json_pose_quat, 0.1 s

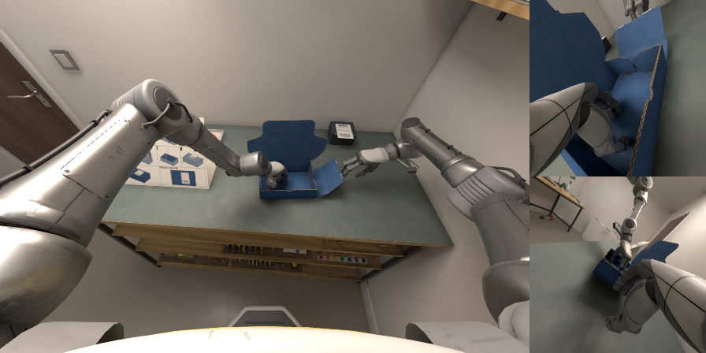R 660 -367 74, 6 36 -93, -2 93 36, 52, tips 13 17 134, 25 85 136, 7 85 135, -11 43 72. L 648 -53 18, 0 0 -100, -73 69 0, 46, tips 14 -23 133, 26 -88 135, 6 -82 135, -11 -44 70. Base. Head 0 50. Camera 131 -3 701, 64 0 -77, 0 -100 0
{"right": {"position": [0.660, -0.367, 0.074], "rotation": [0.029, -0.005, 0.983, 0.182], "gripper": 0.052, "thumb": [0.013, 0.017, 0.134], "index": [0.025, 0.085, 0.136], "middle": [0.007, 0.085, 0.135], "ring": [-0.011, 0.043, 0.072]}, "left": {"position": [0.648, -0.053, 0.018], "rotation": [0.002, -0.395, 0.919, 0.000], "gripper": 0.046, "thumb": [0.014, -0.023, 0.133], "index": [0.026, -0.088, 0.135], "middle": [0.006, -0.082, 0.135], "ring": [-0.011, -0.044, 0.070]}, "base": [0.000, 0.000, 0.000], "head": [0.000, 0.880]}

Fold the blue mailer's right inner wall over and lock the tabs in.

{"right": {"position": [0.662, -0.360, 0.053], "rotation": [0.029, -0.005, 0.983, 0.179], "gripper": 0.051, "thumb": [0.013, 0.016, 0.134], "index": [0.025, 0.084, 0.136], "ring": [-0.010, 0.043, 0.071]}, "left": {"position": [0.644, -0.051, 0.006], "rotation": [-0.001, -0.391, 0.920, 0.008], "gripper": 0.050, "thumb": [0.013, -0.019, 0.134], "index": [0.026, -0.085, 0.135], "middle": [0.007, -0.084, 0.136]}}
